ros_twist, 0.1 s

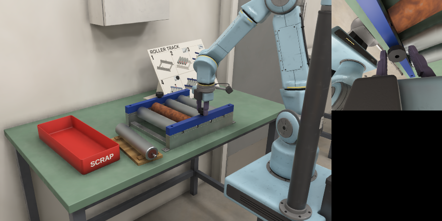R 386 101 110, 1 -1 -100, 95 -31 1, 44. Base. Camera -399 951 589, 71 -59 -38, -64 -77 -1

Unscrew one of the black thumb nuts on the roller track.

twist: {linear: {x: 0.032, y: 0.031, z: -0.002}, angular: {x: 0.01, y: -0.06, z: -1.92}}
gripper: {position: 0.044}
cmd_vel: {linear: {x: 0.000, y: 0.000}, angular: {z: 0.00}}
